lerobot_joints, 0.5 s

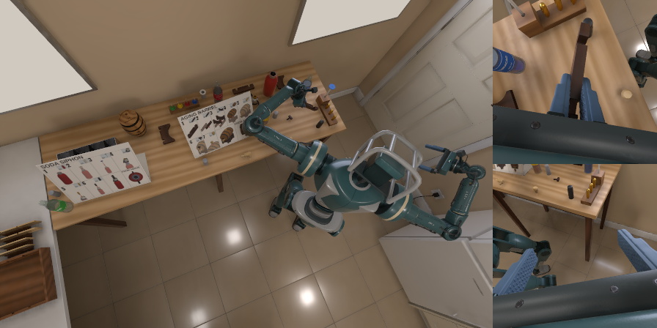R joints 20 76 13 114 -47 85 -49, 358 -275 328, 17 82 -55, 99 -12 11, 110. L joints 36 107 -30 117 -56 65 -63, 373 372 234, 32 -40 -86, -94 -27 -22, 13. Torso joints 355. Base. Camera -455 374 1380, 29 9 -95, 49 -87 7
{"right_j1.pos": 19.7, "right_j2.pos": 75.9, "right_j3.pos": 12.6, "right_j4.pos": 113.8, "right_j5.pos": -47.0, "right_j6.pos": 84.7, "right_j7.pos": -49.3, "right_grip.pos": 100, "left_j1.pos": 36.2, "left_j2.pos": 107.3, "left_j3.pos": -30.0, "left_j4.pos": 117.1, "left_j5.pos": -55.9, "left_j6.pos": 65.2, "left_j7.pos": -63.3, "left_grip.pos": 12, "t1.pos": 354.7, "forward.pos": 0.0, "left.pos": 0.0, "turn_left.pos": 0.0}

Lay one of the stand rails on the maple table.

{"right_j1.pos": 19.7, "right_j2.pos": 76.0, "right_j3.pos": 12.5, "right_j4.pos": 113.9, "right_j5.pos": -47.0, "right_j6.pos": 84.7, "right_j7.pos": -49.2, "right_grip.pos": 100, "left_j1.pos": 37.2, "left_j2.pos": 109.5, "left_j3.pos": -34.7, "left_j4.pos": 123.5, "left_j5.pos": -61.6, "left_j6.pos": 78.1, "left_j7.pos": -95.5, "left_grip.pos": 0, "t1.pos": 354.8, "forward.pos": -0.1, "left.pos": 0.1, "turn_left.pos": 0.0}
